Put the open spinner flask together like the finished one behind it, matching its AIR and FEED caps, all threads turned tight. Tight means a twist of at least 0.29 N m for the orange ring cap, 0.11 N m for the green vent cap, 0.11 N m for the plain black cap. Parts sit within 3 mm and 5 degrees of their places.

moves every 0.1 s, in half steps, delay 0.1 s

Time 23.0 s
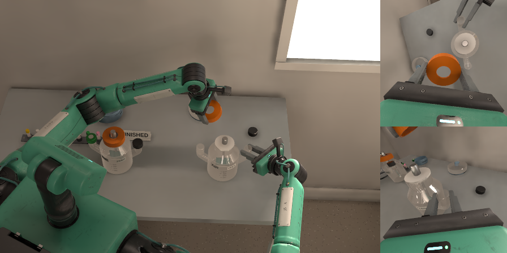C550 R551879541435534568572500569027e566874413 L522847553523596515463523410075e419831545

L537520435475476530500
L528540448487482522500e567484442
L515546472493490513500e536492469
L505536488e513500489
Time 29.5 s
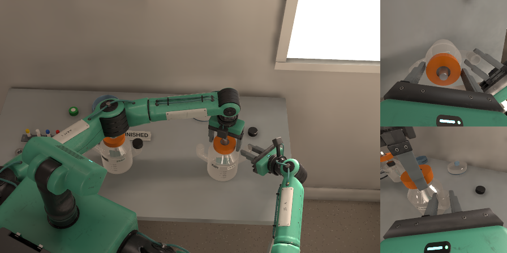C550 R551879541435534568572500569027e566874413 L533872539500600500592500460087e440826529

L495498498500394500500
L495498498500396500500
L496498497500396500500e508500494
L497498499500396500500
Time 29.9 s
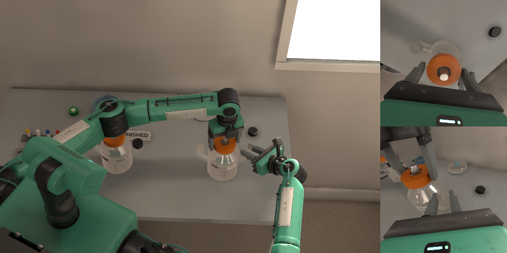C550 R551879541435534568572500569027e566874413 L532872539500600500589500545087e440827529

L497496499500396500500
L496498497500394500500
L496498497500394500500e504502494
L496498497500394500500
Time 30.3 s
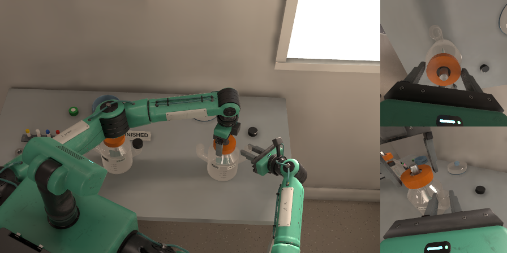C550 R551879541435534568572500569027e566874413 L533872539500600500532500595087e440828529

L495496498502396499500
L496498497500396500500
L497498499500394500500e507500492
L497498499500394500500
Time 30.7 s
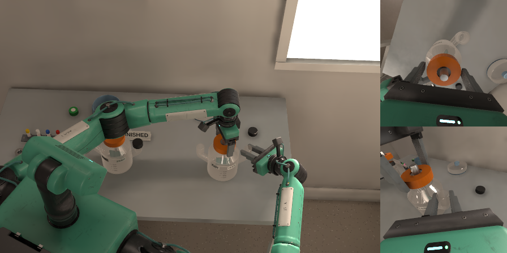C550 R551879541435534568572500569027e566874413 L533872538500600500456500590087e440829528

L497496499500396500500
L496498497499396498500
L496498497502402499500
L497498499502438499500
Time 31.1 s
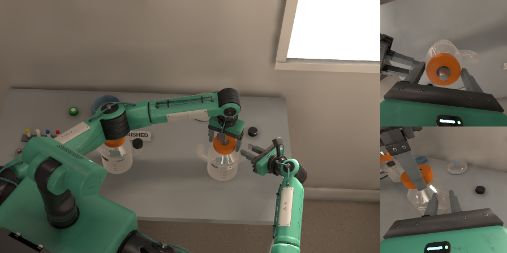C550 R551879541435534568572500569027e566874413 L533872539500600500405500533087e440830528

L499498498500478500500
L496498497
L496496497499500498460
L495498498499500498460
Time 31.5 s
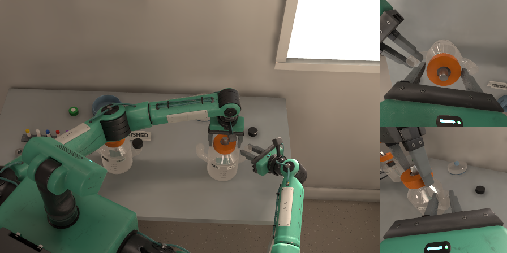C550 R551879541435534568572500569027e566874413 L533872538499600500400499505087e441831528

L497498499500502500460
L497498499500502500490
L497498499500508500490
L497498499500544500490e504490496
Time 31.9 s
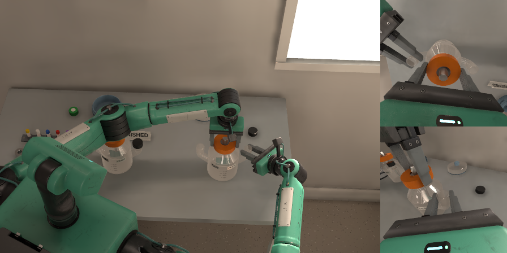C550 R551879541435534568572500569027e566874413 L533872538500600500400500505076e441831528

L497498499500584500500
L496498500500604500500
L496500500500608500500
L497500499500608500500e504490496
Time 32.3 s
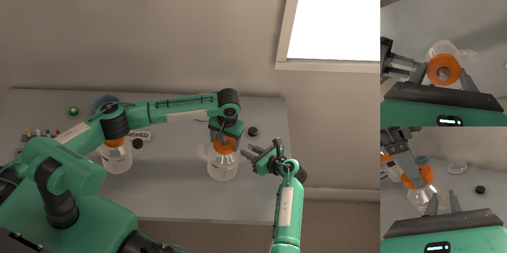C550 R551879541435534568572500569027e566874413 L533872538500600500416500554076e440830528

L497500499500606500500
L497500499500608500500
L497500499500608500500
L497500499500608500500
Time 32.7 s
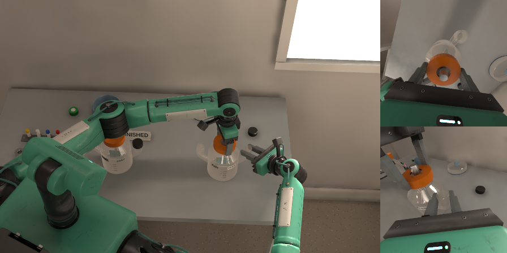C550 R551879541435534568572500569027e566874413 L532872539500600500480500598076e440828529

L497500499500608500500e506492495
L497500499500608500500
L497500499500608500500
L499500498500608500500
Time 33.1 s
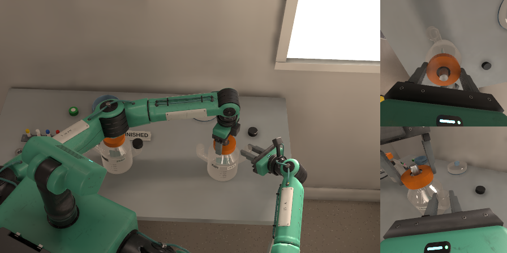C550 R551879541435534568572500569027e566874413 L532872539500600500548500588076e440827529

L499500498500608500500
L498500496500608500500e506492495
L498500496500608500500
L498500496500606500500
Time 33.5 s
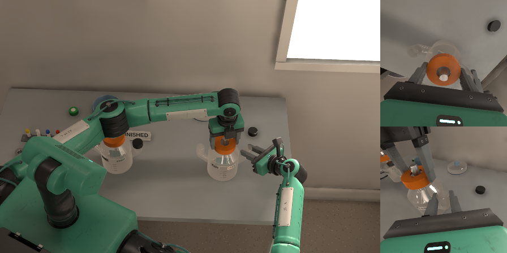C550 R551879540435534568572500569027e566874413 L533872539500600500599500517076e440826529

L496500497500604500500
L496500497500586500500
L496500497500566500500
L496500497500546500500
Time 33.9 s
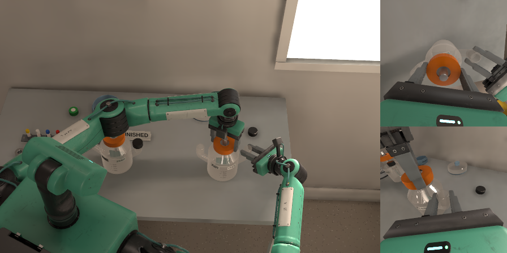C550 R551879540435534568572500569027e566874413 L533872539500600500585500447076e440826529

L496500497500534500500e506496495
L496500497500520500500
hold
hold
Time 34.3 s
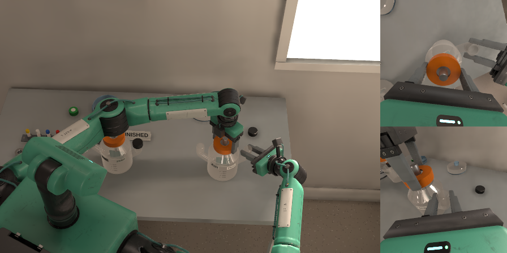C550 R551879540436534569573500568027e566874412 L533872539500600500571500429076e440826529

L497500495500508500511
hold
hold
hold
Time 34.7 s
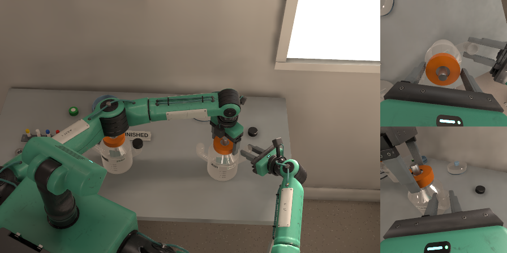C550 R551879540435534568572500569027e566874413 L533873539500600500569500428087e440826529

L496496500
L496486500
L496474500
L497456499
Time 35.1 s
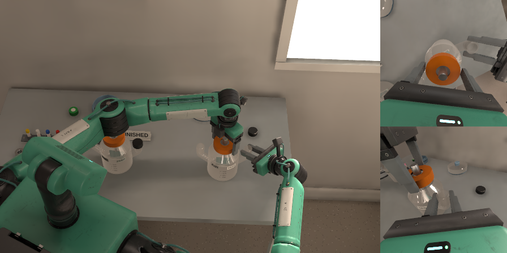C550 R551879540435534568572500569027e566874413 L533872539500600500568500427087e440825529

L496440500
L486428503501498497500
L470424511503494496500
L442436527504486491500e439474553
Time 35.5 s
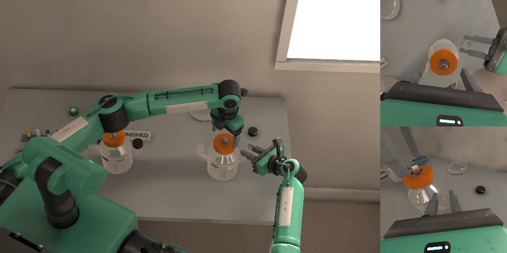C550 R551879540435534568572500569027e566874413 L532860539501600500568500427087e439820529

L420454540509480482471e403490580
L406474549513470471500e375510589
L404486550513460464500e366522581
L406494549513452460500e363528566
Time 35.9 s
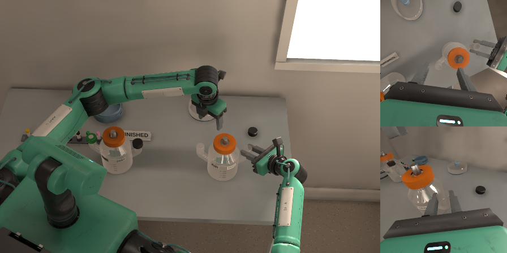C550 R551879541435534568572500569027e566874413 L518850547513599508578495438058e419817544

L408498548513448460500
L406502549511444459500
L404504550508444458500
L399508553503444461500
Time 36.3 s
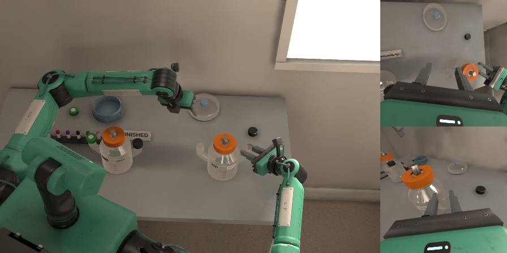C550 R551879540435534568572500569027e566874413 L500849557533591525591477464058e389823556

L394512553497444468500
L394516551489444474500
L393520549485444479500
L391522550484444481500
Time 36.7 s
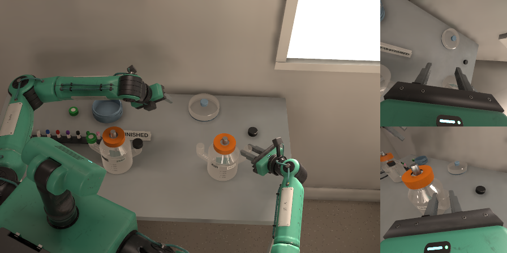C550 R551879540435534568572500569027e566874413 L476852569541580543587451508058e364832558

L391524550484442481500
L390524548484442481500e416520479
L392526547484444481500e419514476
L390530548480442483500
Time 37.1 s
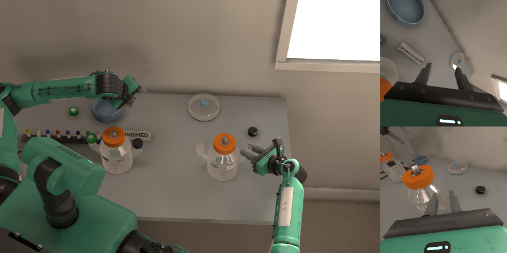C550 R551879540435534568572500569027e566874413 L453857580533580550566443548058e344838554

L391534546478442487500
L394534542471444492500
L396536538464444496500
L399540535461442497500
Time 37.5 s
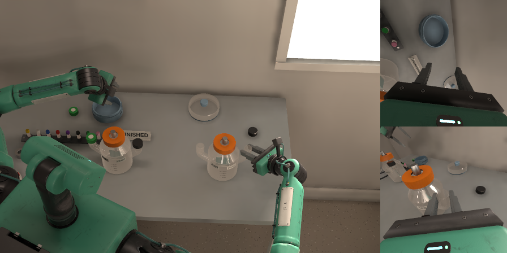C550 R551879540435534568572500569027e566874413 L432864589523584549537446576058e329840548

L403542533457444499500
L403544530456446502500
L406546531460450504500
L408556530464456504500e487504493
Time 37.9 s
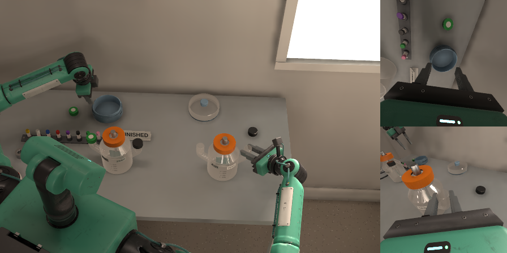C550 R551879541435534568572500569027e566874413 L409874598507597524495477597058e322842545

L413564528470466504500
L429568524479476504500
L449568519488486504500
L473558509495494503500
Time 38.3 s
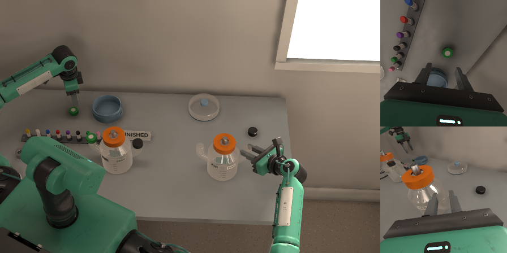C550 R550879541435534568572500569027e566874413 L391888604501600502469498595058e319843543

L489544501
L499528498
L499516498
hold
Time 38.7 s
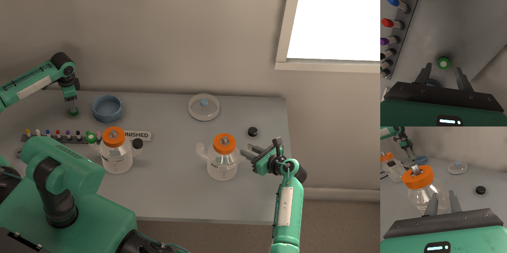C550 R550879541435534568572500569027e566874413 L387898605500600499467500594058e318847542

hold
hold
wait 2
L501498497
hold
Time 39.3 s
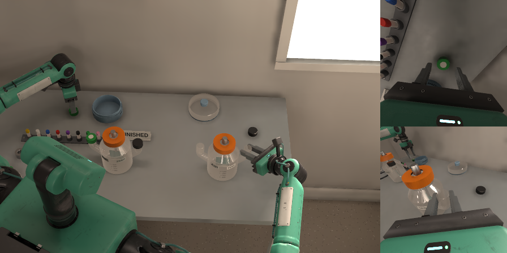C550 R550879541435534568572500569027e566874413 L387899605500600500467500594058e318847542

L501498497
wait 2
L499502498500500500492
L499508498
L499518498
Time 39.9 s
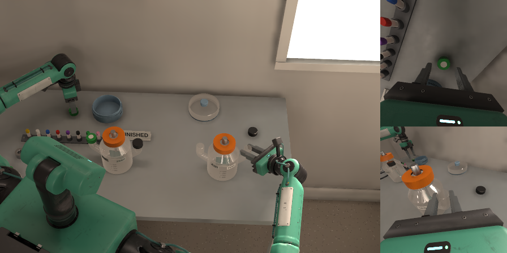C550 R550879541435534568572500569027e566874413 L387899605500600500467500594056e318847542

L499526498
L499528498
L499526498
L499520498
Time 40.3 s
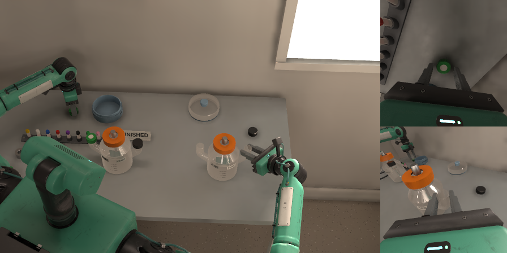C550 R550879541435534568572500569027e566874413 L387904605499600500467500594050e319849541

L499514498502500499460
L499506498502500499460
L499500498500500500461
hold
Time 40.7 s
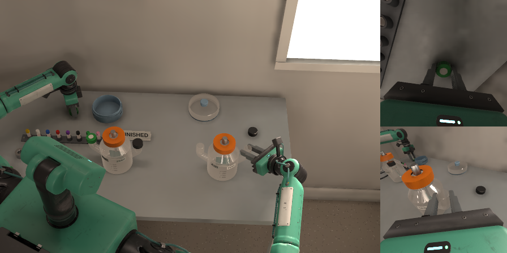C550 R550879541435534568572500569027e566874413 L387908605500600500467500594035e319850541

L499496498
L499488498
L499474498
L499450494
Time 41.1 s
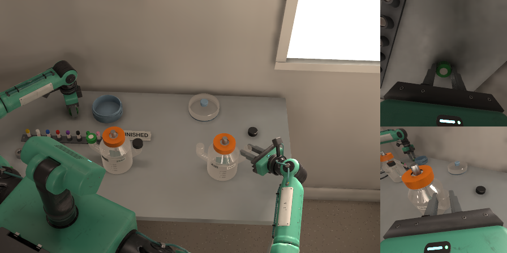C550 R550879541435534568572500569027e566874413 L387907605500600500467500594035e319850541

L502426486502498499500e493472504
L507408470508492498500
L513400451514484497500
L518402437521476494500
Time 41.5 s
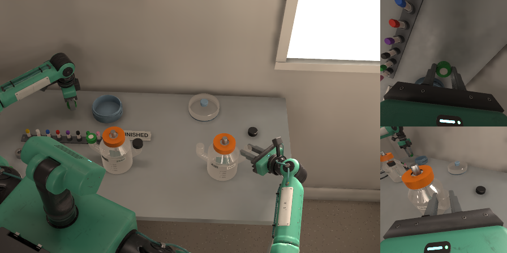C550 R550879541435534568572500569027e566874413 L388893602500600503464498593035e316845541

L524408432527470491500
L529414429530464485500
L534418429530458480500
L539422427530456474500
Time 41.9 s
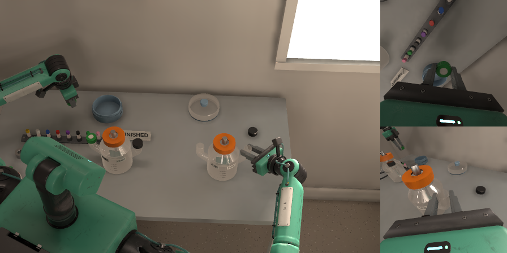C550 R550879541435534568572500569027e566874413 L393873589504597523445483582035e308839537

L546424426527456469500
L554426424521456465500e516490514
L559430421513456462500
L564436423503458461500
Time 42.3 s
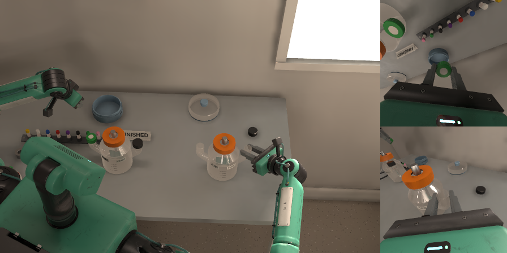C550 R550879541435534568572500569027e566874413 L401859575511590543421482558035e308837537

L569440423494458461500
L576444424485460461500e583482550
L585450424479460462500e582452548
L590456430477460462500e581434542
